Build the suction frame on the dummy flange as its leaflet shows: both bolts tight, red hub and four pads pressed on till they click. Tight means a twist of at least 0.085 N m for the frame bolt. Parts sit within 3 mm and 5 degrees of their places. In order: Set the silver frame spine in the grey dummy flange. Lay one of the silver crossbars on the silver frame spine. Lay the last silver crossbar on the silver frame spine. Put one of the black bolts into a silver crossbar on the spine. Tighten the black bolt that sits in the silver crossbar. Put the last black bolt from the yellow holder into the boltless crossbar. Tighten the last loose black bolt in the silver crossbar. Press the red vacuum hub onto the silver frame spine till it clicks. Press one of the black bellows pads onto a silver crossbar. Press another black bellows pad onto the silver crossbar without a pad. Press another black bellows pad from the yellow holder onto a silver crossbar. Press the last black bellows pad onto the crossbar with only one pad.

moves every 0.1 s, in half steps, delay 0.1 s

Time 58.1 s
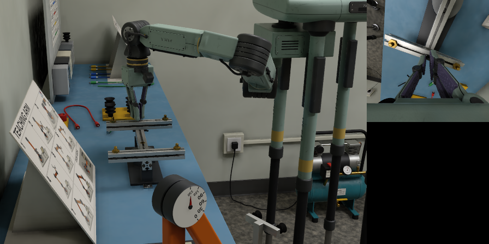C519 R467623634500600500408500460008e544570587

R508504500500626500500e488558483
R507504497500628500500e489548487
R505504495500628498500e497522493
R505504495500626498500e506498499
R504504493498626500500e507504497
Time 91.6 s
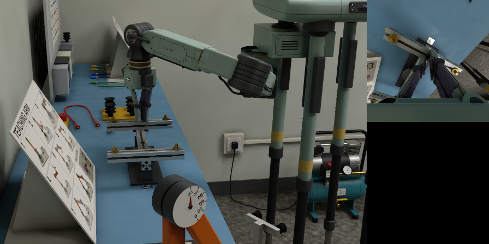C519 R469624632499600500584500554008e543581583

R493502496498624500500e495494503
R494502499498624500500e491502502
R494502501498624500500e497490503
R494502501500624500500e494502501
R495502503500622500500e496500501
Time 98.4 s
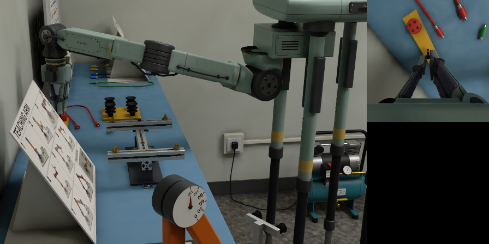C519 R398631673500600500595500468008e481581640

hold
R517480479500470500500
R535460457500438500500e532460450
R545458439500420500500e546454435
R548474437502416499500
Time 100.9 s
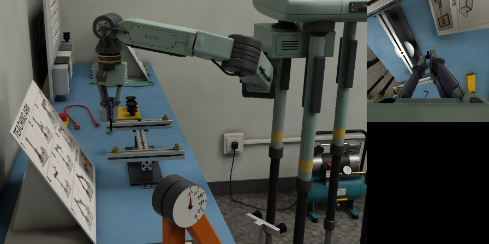C519 R452614602499600500401499512008e539569589

R550490438500414498500e548506487
R548492437500414500500e549494493
R550490438500414500500e550492495
R550490438500414500500e544506490
R545494441500418498500e539508493
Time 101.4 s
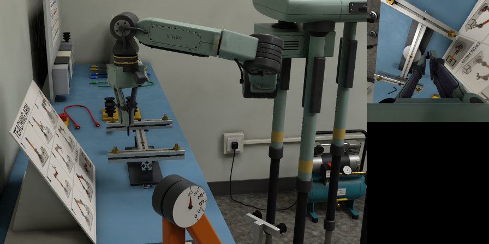C519 R465612586499600500420499440008e553568586

R545498441500416498500e538508495
R538502451500428500500e533502498
R530506462500442500500
R518510476500460500500
R512512484498472500500
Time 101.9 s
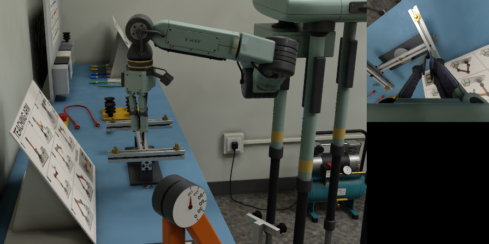C519 R474612574500600500472500404008e562569585

R508512492498482500500
R505512495500488500500
R501512496500492500500
R499510498500494500500
hold
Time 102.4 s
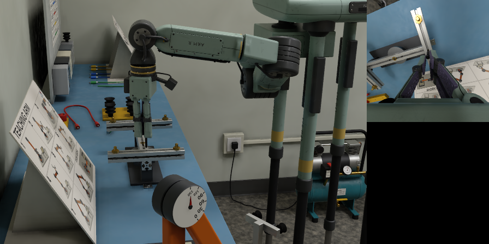C519 R476615572500600499485499401008e564569585

hold
hold
R502504500500504500500
R502508499502506500500
R500510498
R500508500500502500500
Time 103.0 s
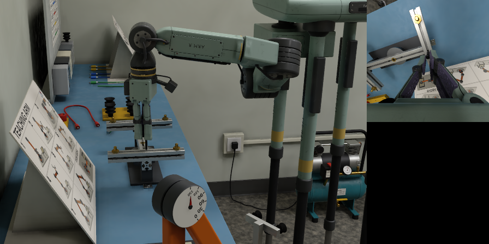C519 R476617572500600500483500401008e564570585

R500510500
R500510500
R500508500
hold
hold
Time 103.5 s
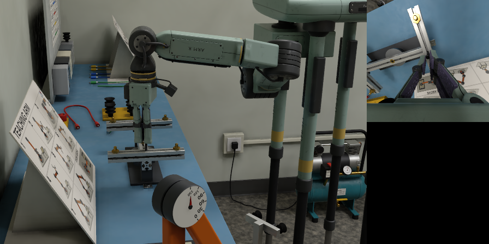C519 R476619572500600500483500401008e564571584

hold
R500510500
R502518500
R502522500
R502520500
R500516500
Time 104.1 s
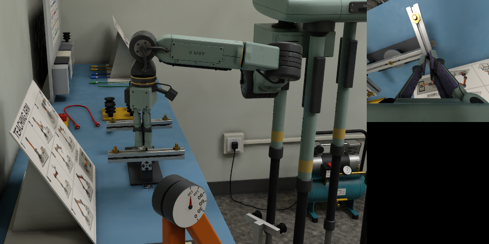C519 R476622572500600500483500401008e565572584

R500510500500508500500
R501504502500550498500
R503504505500594498500
R505504505500618498500e501536488
R505504505500624500500
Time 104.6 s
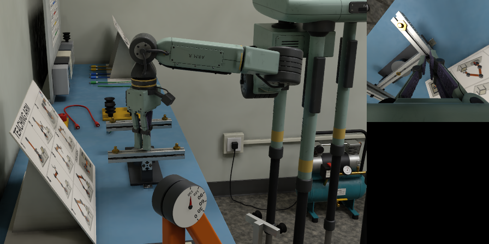C519 R476623572500600500442499418008e565575583

R507504504500626500500
R507504504500628498500
R508504502500626498500e505508497
R508504500500626498500e506500499
R508504500500626500500e505510497
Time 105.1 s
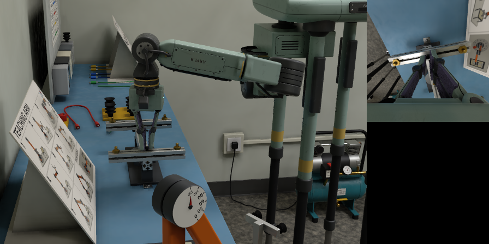C519 R478623573499600500401500515008e566581581

R507504497500628498500e506500501
R505504495500628498500e506498501
R505504495500626498500
R503504495500628500500e502504499
R502504492500628500500e504498501
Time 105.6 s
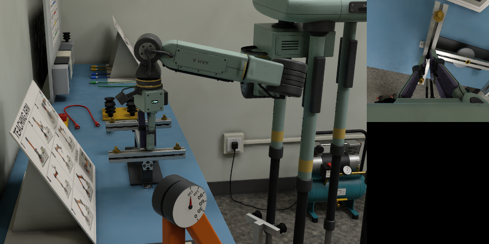C519 R479623572499600500471500596008e567582581

R502504492498626500500e496502499
R500504492499628498500e498496501
R497504493499624498500e496496501
R496504493498628500500
R495504495500626500500e492498500
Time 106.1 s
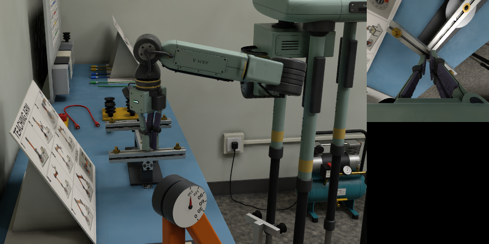C519 R479623571500600500574500568008e567581581

R493504494500624500500
R493504496498626500500e494506499
R492504498498628500500e492506498
R494504501498628501500e498492501
R494504501500618502500
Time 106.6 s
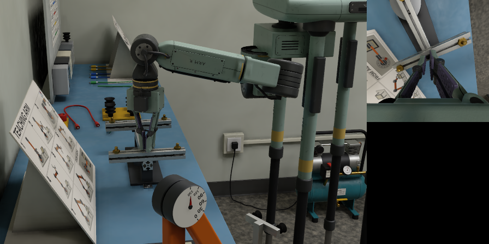C519 R477623570500600500593500463008e565582580

R496504501500576500500
R496504499500532500514
R498508500498508500510
R499510498
R498508500500500500500
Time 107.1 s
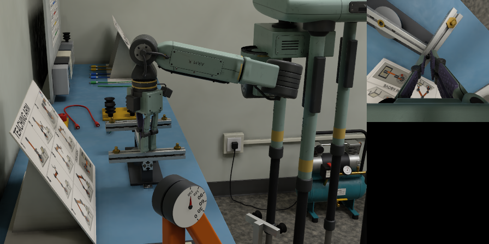C519 R477624570500600500567500426015e564583580

hold
hold
R500502500
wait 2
R500500500
R500498500500492500500
R502498499500452500500
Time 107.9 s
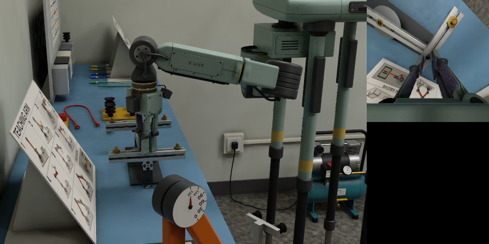C519 R476625570500600500567500426018e564583580

R505498497500408500500
R505500497500382500500e512472509
R506500499500378500500
R506498499500378500500
R508498502500376500500
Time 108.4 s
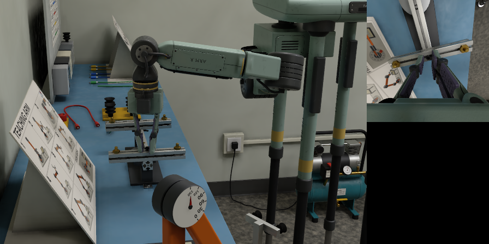C519 R478624570500600500600500503018e566578582

R506500501500376500500
R505500503500378502500
R505500505500378502500e507492504
R503500505500378500500
R501500506502378500500e501508496
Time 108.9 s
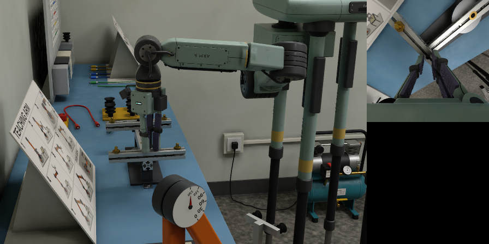C519 R479624571500600500543500590018e568572584

R501500506500378500500
R501500506500378500500e500506498
R499500506500380500500e498502500
R494500507500378500500e494504499
R495500505500376500500e496502499
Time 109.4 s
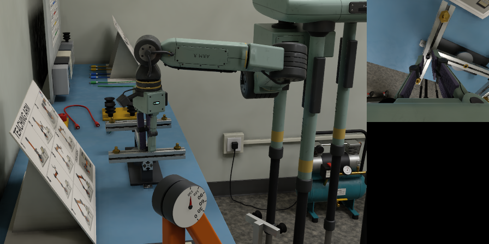C519 R479624572500600500440500580018e568573584

R495500503500376500500
R494500501500376500500e496502499
R494500501500378500500
R494500501500378500500e495512495
R494500499500376500500
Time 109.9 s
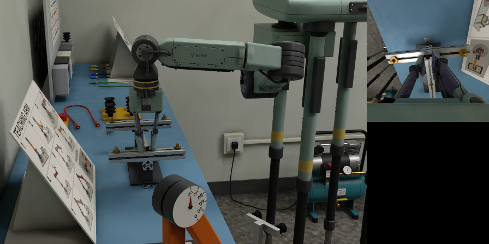C519 R477624573500600500401500484018e567572584

R493500496500376500500e495494503
R495500495500376500500e494502499
R497500497500386500482
R499500496500424500500
R499500498
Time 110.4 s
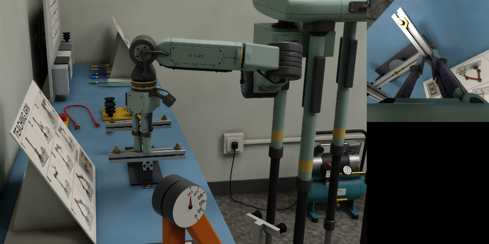C519 R476624572500600500465500406014e565572584

hold
R500500500
hold
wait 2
R501500502500548500500e502520492
R503500505500596500500
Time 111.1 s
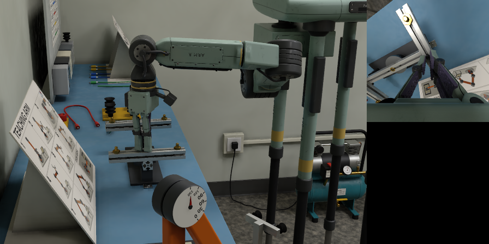C519 R476624572500600500469500405009e565571584

R505500505500618500500
R505500503500620500500
R505500503500624500500
R506500501500624500500
R506500499500620500500
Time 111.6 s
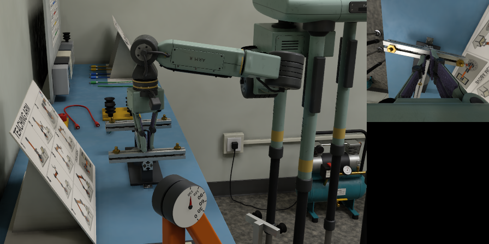C519 R477624573500600500404500473009e566578582

R507500497500622500500
R507500497500624500500e506504499
R505500495500622500500
R503500495500622500500e500506498
R503500495500622500500e500492502
